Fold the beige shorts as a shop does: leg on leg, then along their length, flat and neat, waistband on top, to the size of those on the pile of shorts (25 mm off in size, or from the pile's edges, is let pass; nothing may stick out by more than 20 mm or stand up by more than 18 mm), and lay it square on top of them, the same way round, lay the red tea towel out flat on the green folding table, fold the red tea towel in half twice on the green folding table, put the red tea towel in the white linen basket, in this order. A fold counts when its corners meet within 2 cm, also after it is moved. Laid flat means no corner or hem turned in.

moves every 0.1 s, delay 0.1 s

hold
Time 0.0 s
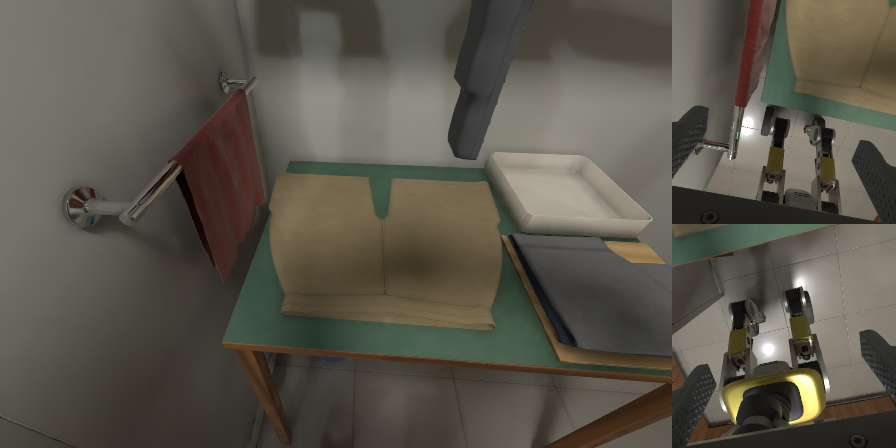C542 R528516284500600500600500492110e594474258 L461502356500600500600500491110e458481293 E505542

E493501
E478504
E465506
E467505
hold
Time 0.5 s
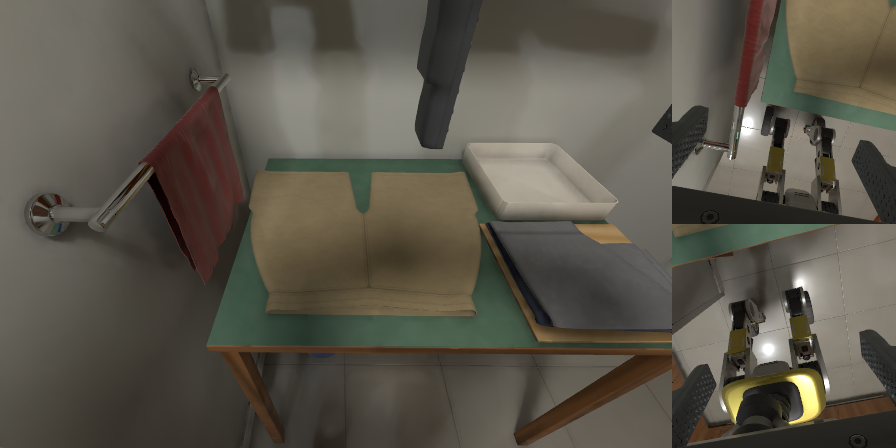C543 R523516287500600500600500501110e591474267 L449502352500600500600500501110e453481289 E499543

hold
hold
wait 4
E500502
E501506
E502508
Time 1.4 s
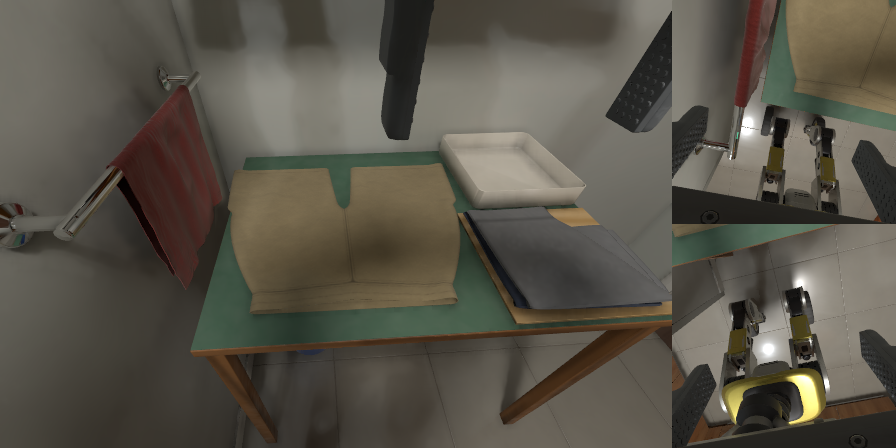C543 R520515288500600500600500506110e589474271 L443502350500600500600500506110e450481287 E496544

hold
hold
hold
hold
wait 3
R499507513502498500496
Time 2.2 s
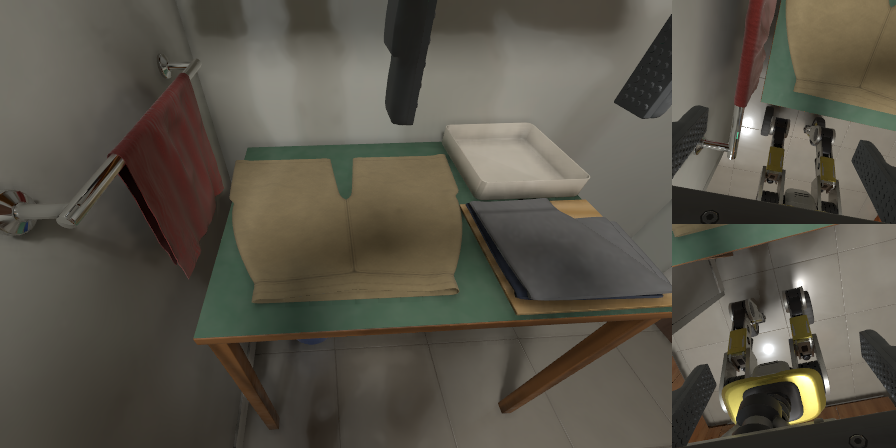C545 R521515288500600500600500505110e589473271 L444501351500600500600500505110e450480288 E497545

R498515527504496501490
R497522536504495501500e498509515
R497526540505495501493e497510516
R496530540507494501500e498512517
R496535539508493501493e498514518
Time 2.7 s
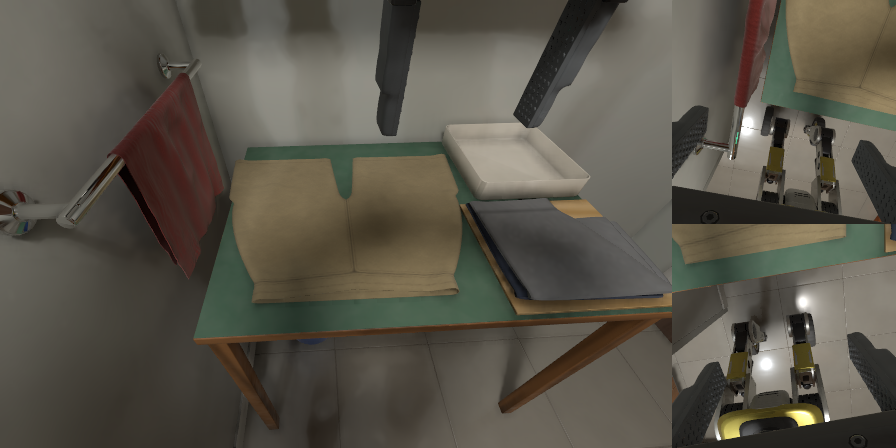C545 R519525305498600507599501513093e589477277 L444501351500600500600500505110e450480288 E497545

R495540534508492501500e500515516
R494544528509491502492e501516515
R492547521510491503500e502516514
R490549517510491504493e501517514
R488551514509490504500e497517516
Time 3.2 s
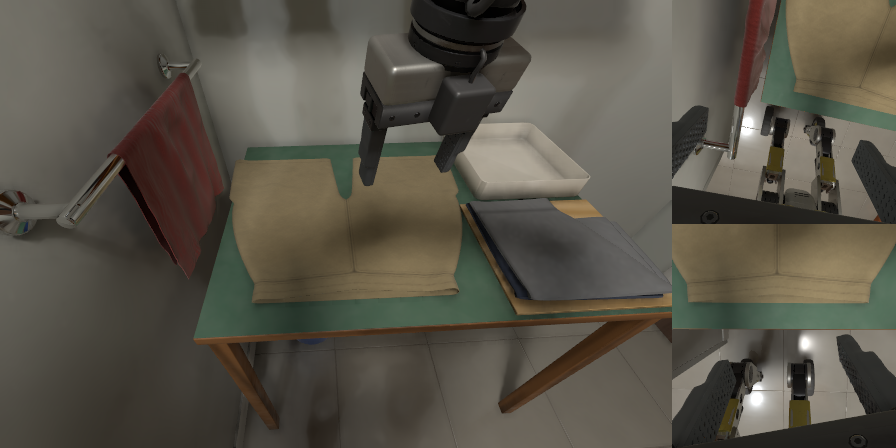C545 R516549320493597523596500529071e589485286 L444501351500600500600500505110e450480288 E497545

R486551511509491503494
R485548507508492503500
R485544505507492503496
R487539503506493503500
R489533501505495503500
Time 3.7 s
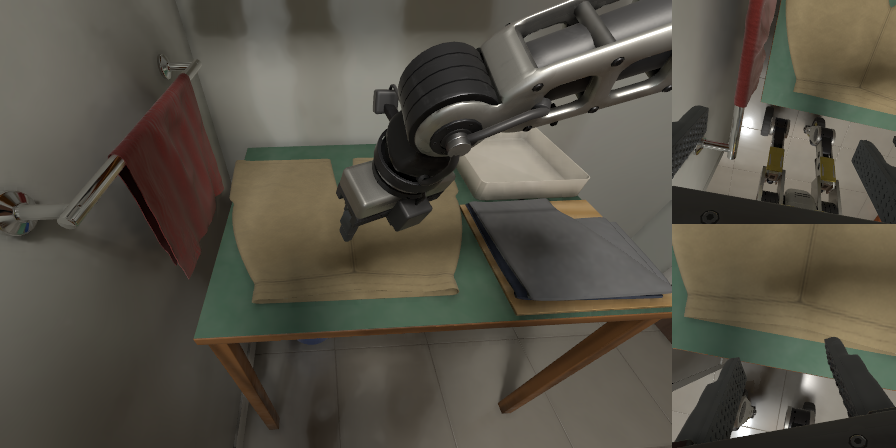C545 R509575325483592534590500544061e584495296 L444501351500600500600500505110e451480287 E497545

R493519500503497502500
hold
hold
hold
E500502
E503519
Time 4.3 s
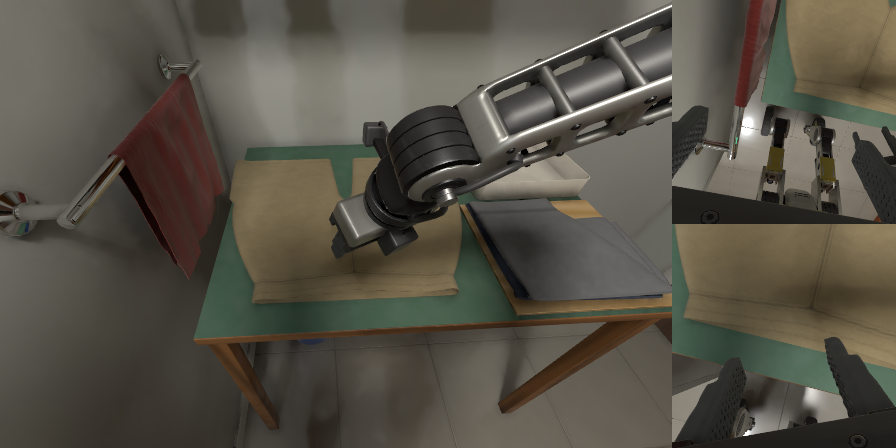C545 R506581325480591537588501547061e582500300 L444501351500600500600500505110e451480287 E497545

E507546
E510573
E512584
E510574
hold
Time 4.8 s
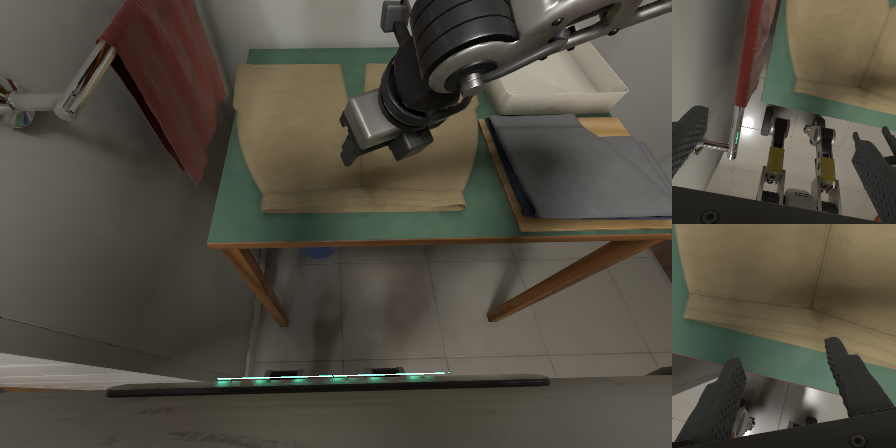C562 R510577330481591538590500543061e585496301 L449497358500600500600500501110e453475294 E499562

hold
hold
hold
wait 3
B500500499
B500500493
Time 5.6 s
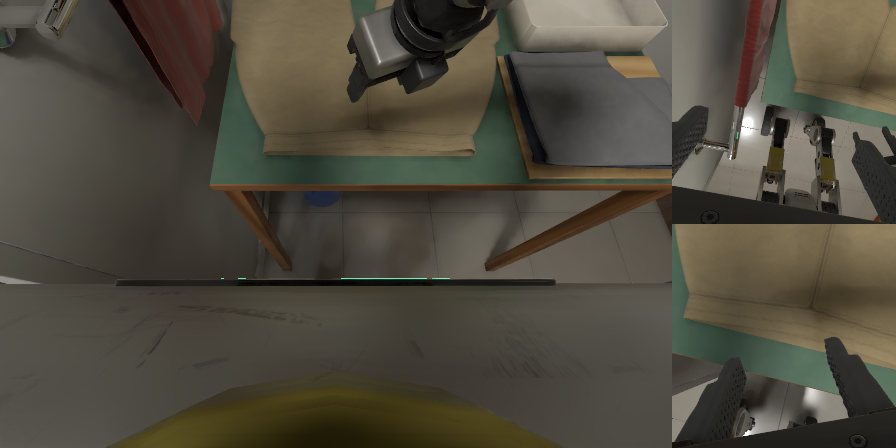C569 R512575332482591538591500542061e586494302 L451495360500600500600500499110e454474297 E500569

B501500482
B502500471
R501501500 L502500501 B502500460
B503500451
R501500499 B503500443
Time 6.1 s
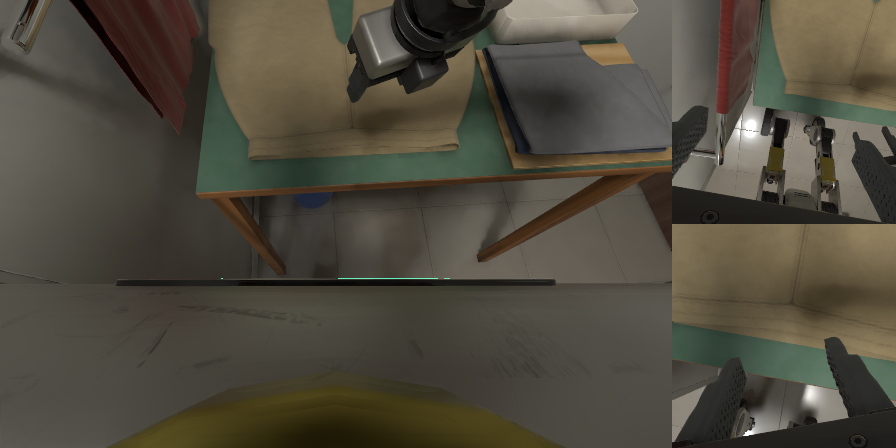C569 R512575332482591538591500542061e586494301 L451495361500600500600500499110e454474297 E500569

R501500500 L501500500 B503500436
B504500429
R501500500 B504499425
B504499423
B504500422
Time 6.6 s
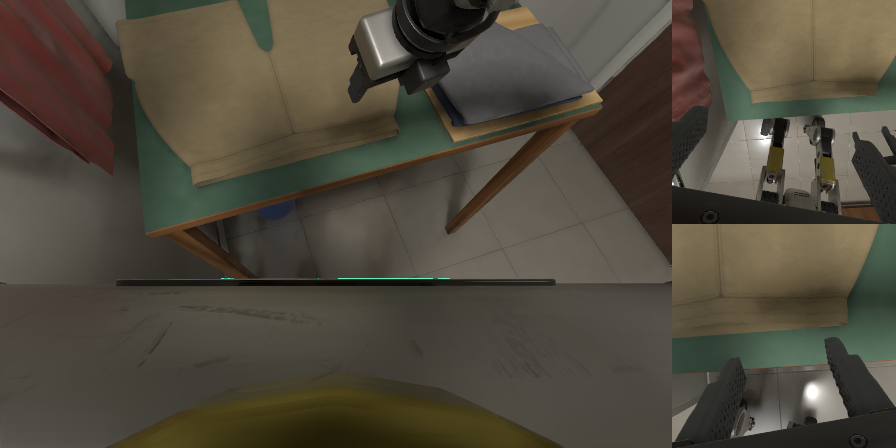C569 R512575332482591538591500542061e586494301 L451495360500600500600500499110e454474297 E500569

B504500422
B504500424
B504500428
B504500434
B503500441
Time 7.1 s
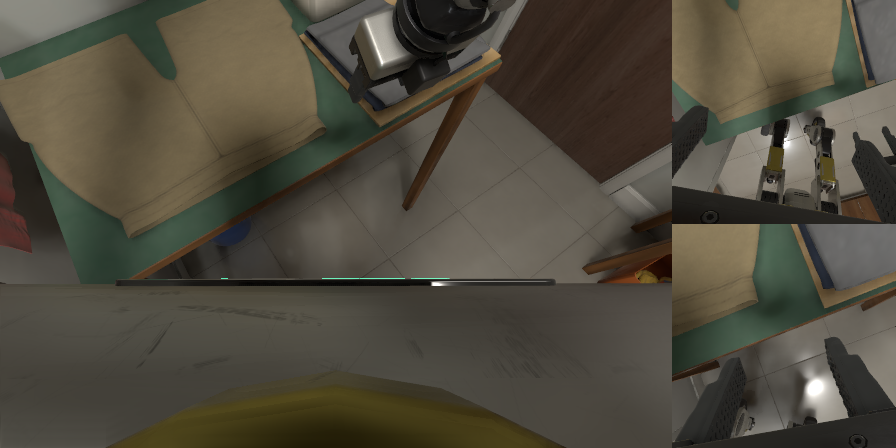C569 R512576332482591538591501542061e586494301 L451495360500600500600500499110e454474297 E500569

B503500449
B502500458
R499500500 L499500500 B502499468
B501500478
B501500490
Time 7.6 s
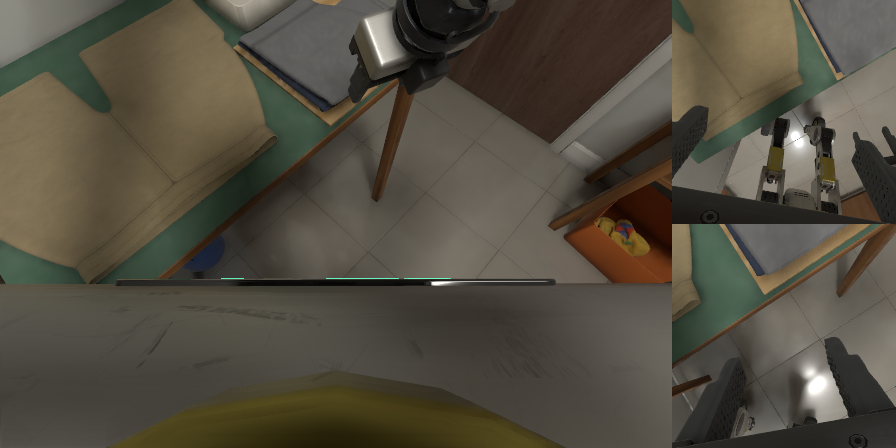C569 R512575332482591538591501542061e586494301 L451495360500600500600500499110e454474297 E500569

R499500500 L498500500 B506500498
B519500501
B535500500
B547500500
R500501502 B552500500
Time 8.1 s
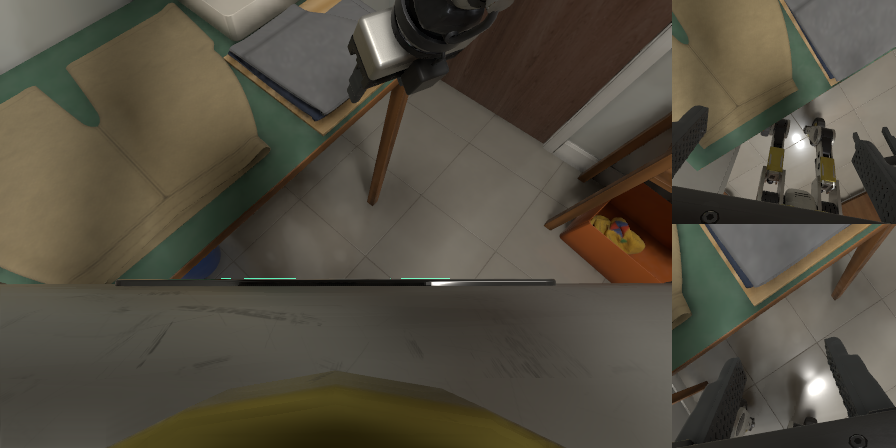C568 R512575332482590539591500542061e586494302 L451495360500600500600500500110e454474298 E500569

B551500500
B543500499
B529500500
B513500500
B502500502
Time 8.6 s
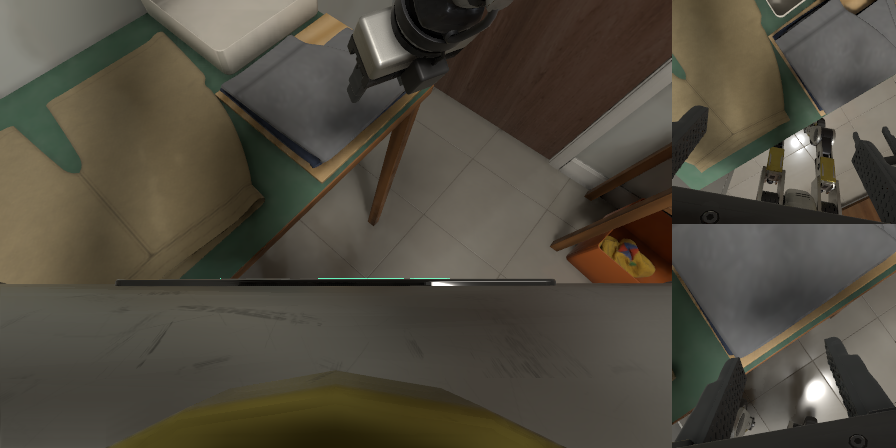C569 R512576331482591538591501542061e586494301 L451496361500600499600500499110e454474296 E500569

B498500503
B498500503
B500500502
B501500503
B501500504
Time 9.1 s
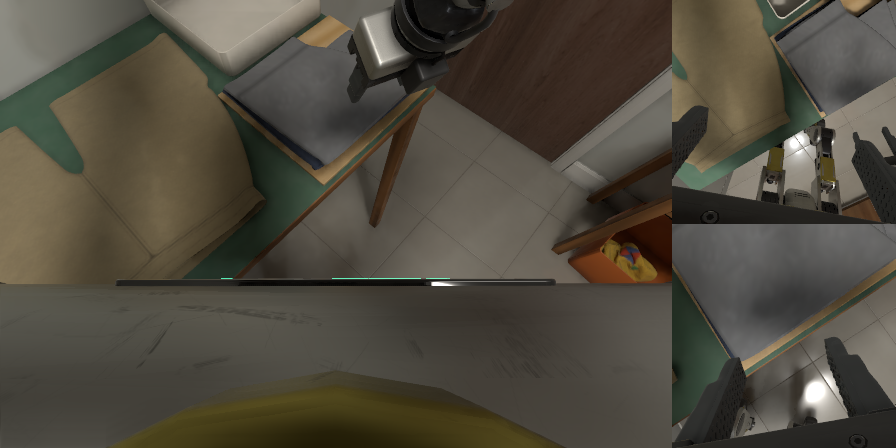C569 R512575332482591538591500542061e586494302 L451495360500600500600500499110e454474297 E500569

B500500505
B500500506
B501500508
B501500508
B501500508
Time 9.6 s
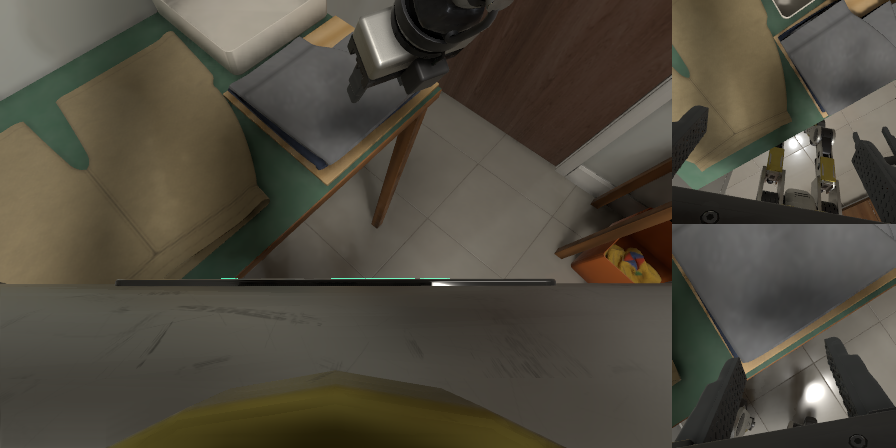C569 R512575332482591538591500542061e586494302 L451495360500600500600500499110e454474297 E500569

R500500500 B500500508
B500500507
B500500506
B501500505
B500500503
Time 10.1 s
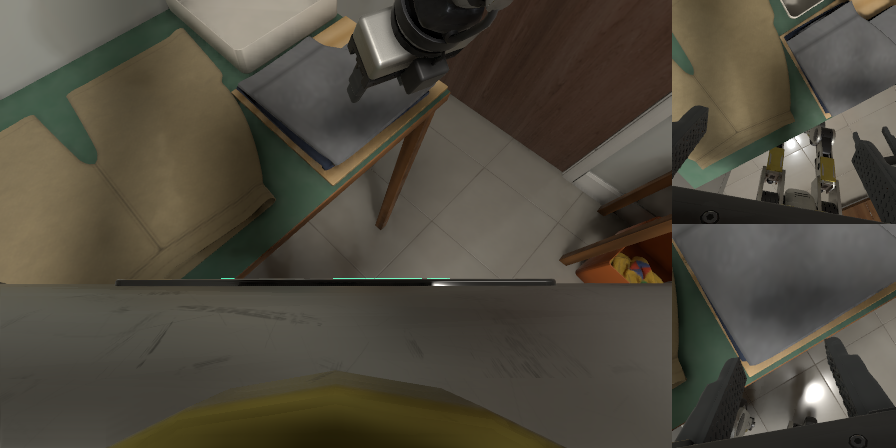C569 R512575332482591538591500542061e586494302 L451495360500600500600500499110e454474297 E500569

hold
hold
hold
hold
hold
hold
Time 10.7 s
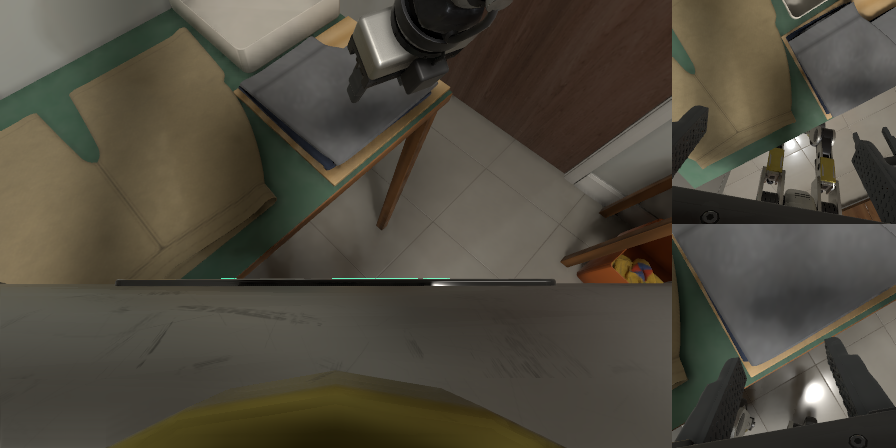C569 R512575332482591538591500542061e586494302 L451495361500600500600500500110e454474297 E500569

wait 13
E500498
L500500500 E500482
E500459
E500443
E500447
hold
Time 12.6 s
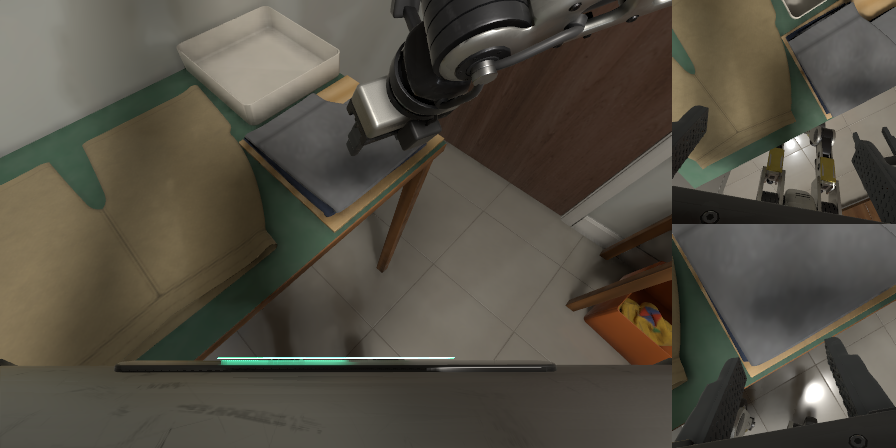C559 R512577329482591538591500542061e586496299 L451497357500600500600500500110e454476294 E500559

hold
hold
hold
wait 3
E506494
E523473
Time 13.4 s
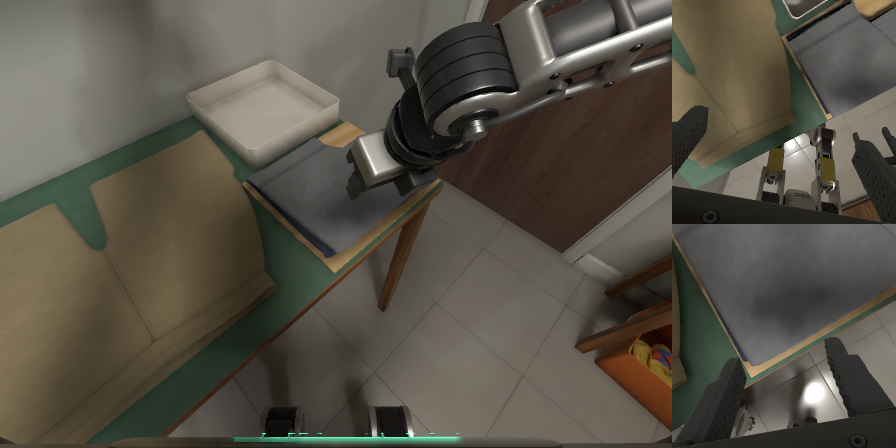C554 R512579327482591538591500542061e586498297 L451499356500600500600500499110e454478293 E500554

E550441
E578407
E599381
E609369
E606372
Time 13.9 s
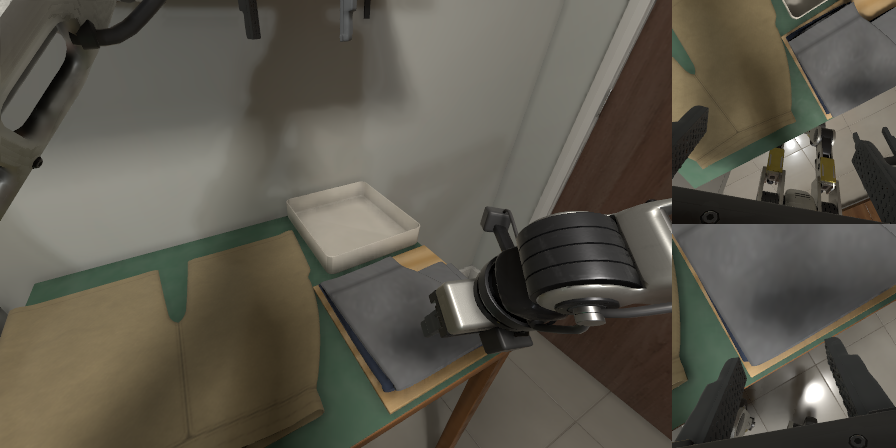C531 R542586312496591542600500509061e602505259 L495506360500600500594500466110e476485299 E520531

E591391
E565422
hold
hold
hold
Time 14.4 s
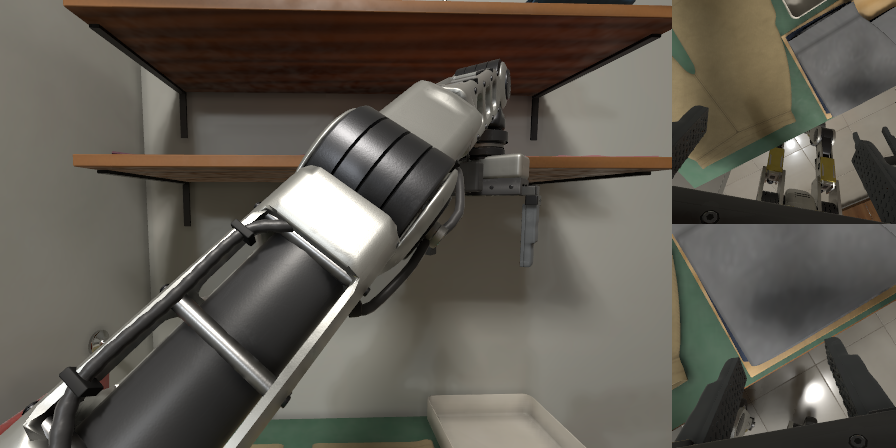C503 R570597287512591540595500470061e605516215 L545517349500600500574500432110e504496300 E542504

hold
hold
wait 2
B500500497
B501500486
B502500469
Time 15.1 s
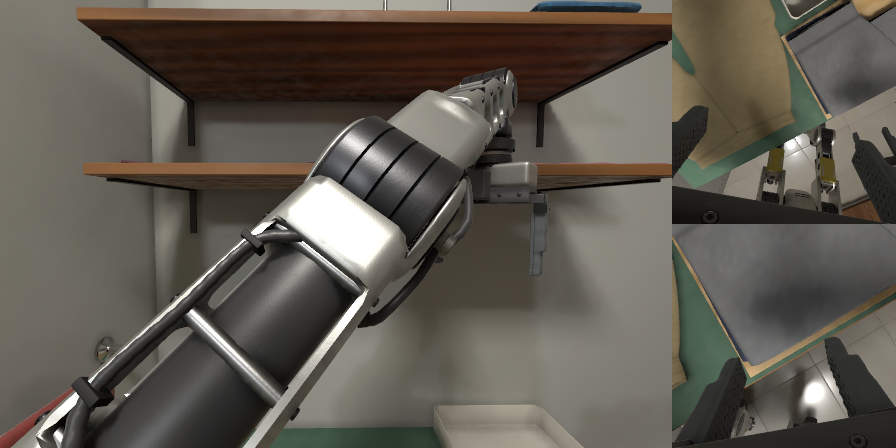C503 R571597286513591540595500469061e605516214 L546517349500600500573500432110e505496300 E543503

R501500499 L502500499 B503500453
B503500442
R501500499 L501500499 B503500435
B503500432
B504500435
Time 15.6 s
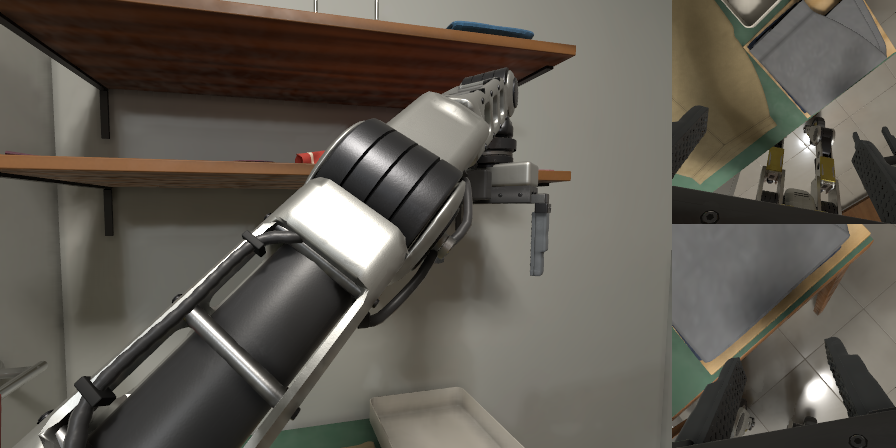C503 R571597286513591540595500469061e605516216 L546517349500600500573500432110e503496301 E543503

L501500500 B504499442
L500500501 B503499454
B501500469
R499500501 B500500485
L497500501
